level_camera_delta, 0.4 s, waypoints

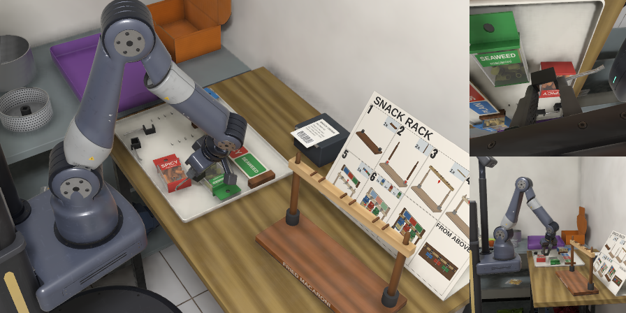R -99 1031 1105, -39 85 35, -67 0 -74, 30. Base. Camera 1121, 0 67 75, 100 0 0

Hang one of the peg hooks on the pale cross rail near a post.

R560416443464499462495
